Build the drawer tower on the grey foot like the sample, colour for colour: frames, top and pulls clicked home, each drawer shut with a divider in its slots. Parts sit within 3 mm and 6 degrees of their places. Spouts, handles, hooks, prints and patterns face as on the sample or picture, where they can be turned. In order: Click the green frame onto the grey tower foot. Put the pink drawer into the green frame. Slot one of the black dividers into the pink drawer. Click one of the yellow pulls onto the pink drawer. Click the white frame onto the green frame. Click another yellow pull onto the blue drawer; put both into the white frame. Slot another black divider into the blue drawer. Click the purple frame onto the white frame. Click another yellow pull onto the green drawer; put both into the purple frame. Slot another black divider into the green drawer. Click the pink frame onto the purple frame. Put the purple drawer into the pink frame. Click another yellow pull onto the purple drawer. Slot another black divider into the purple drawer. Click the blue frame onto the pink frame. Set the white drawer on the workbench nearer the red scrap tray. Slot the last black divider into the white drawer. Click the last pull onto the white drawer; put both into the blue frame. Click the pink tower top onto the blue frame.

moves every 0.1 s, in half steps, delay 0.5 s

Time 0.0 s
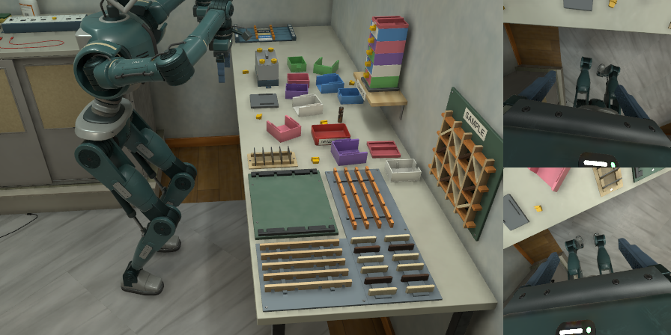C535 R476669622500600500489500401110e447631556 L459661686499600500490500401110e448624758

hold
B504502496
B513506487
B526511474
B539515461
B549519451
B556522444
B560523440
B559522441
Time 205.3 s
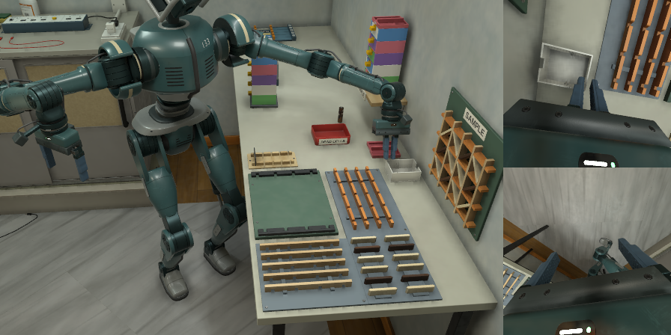C535 R379679500500600500414500551110e330650549 L612724573501594467400499495012e561672646

L501508498
hold
hold
hold
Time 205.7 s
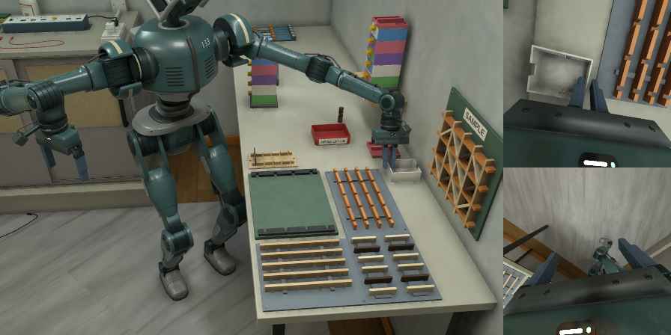C535 R379679500500600500414500551110e330650549 L612731571501594467400499495012e559674642

L500500500500500500488
L500500500
hold
hold
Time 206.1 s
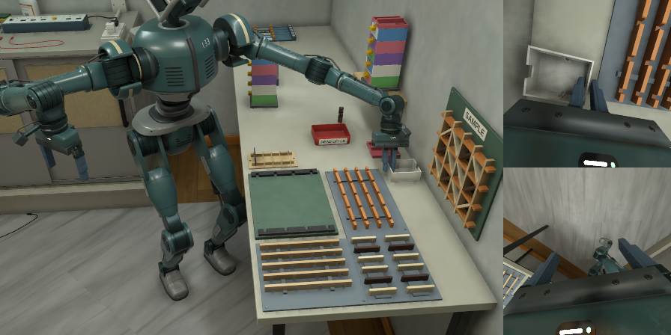C535 R379679500500600500414500551110e330650549 L612733570501594467400499495012e559675641

hold
hold
L498484499
L495466502
L483440511
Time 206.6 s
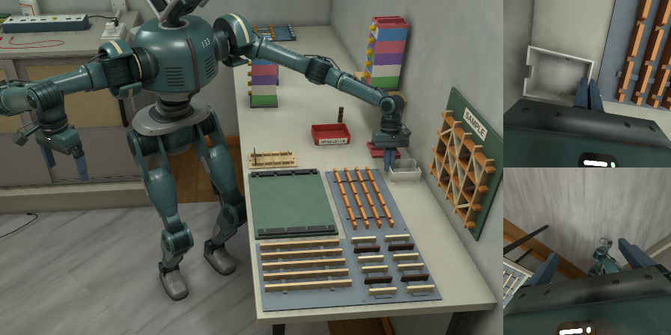C535 R379679500500600501414500551110e330650549 L612733570501594467400499495001e559675641

L465424524
L441430539e515482592
L421450551e509482607
L407474557499502502500
L401490559
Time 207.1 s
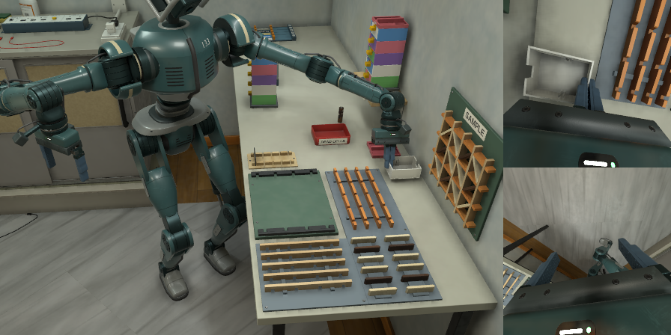C535 R379679499500600501414499551110e330650549 L611726571501594467400500495001e560673645

L400502561499500502500
L403514560
L410530554499500502500
L421542547
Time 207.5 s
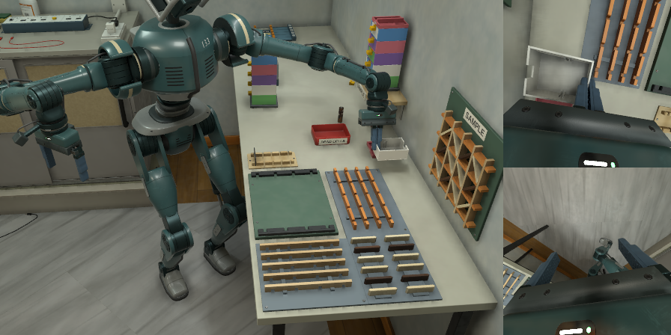C535 R379679500500600501414499551110e330650549 L599715579502594467400501495001e562670660

L449544532499500502500
L475538516
L494528503
L497518501
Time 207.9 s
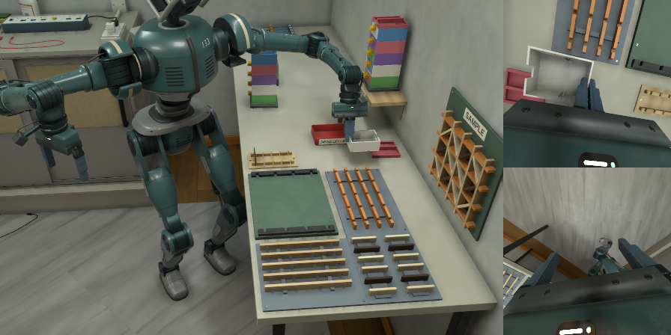C535 R379679500500600501414500551110e330650549 L576717592502594466400501495001e560665684

L500510500
hold
hold
hold
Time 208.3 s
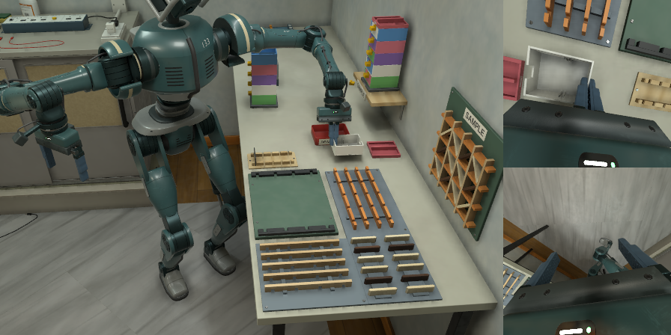C535 R379679500500600501414500551110e330650549 L569725597502594466400500495001e558664689

hold
L500508500
L500518500502500501500
L500524500
L500520500
L500514500
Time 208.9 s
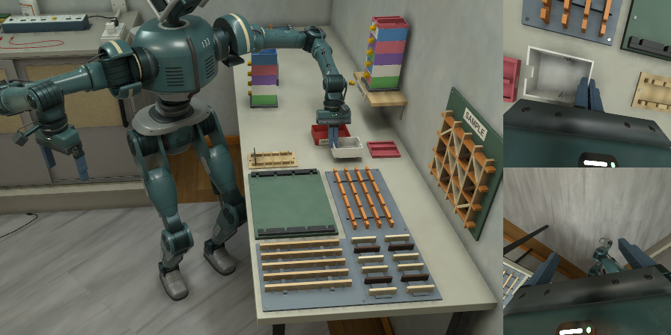C535 R379679500500600500414500551110e330650549 L569726597502594466400500495001e558664689

L500510500
hold
L500502500
hold
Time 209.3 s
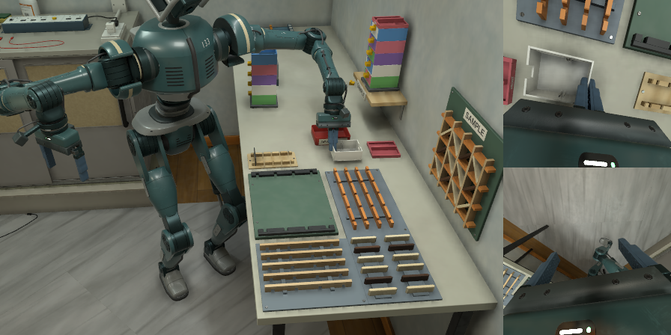C535 R379679500500600501414500551110e330650549 L569730597501594466400499495001e558666688

hold
L500500500500500500512
hold
hold
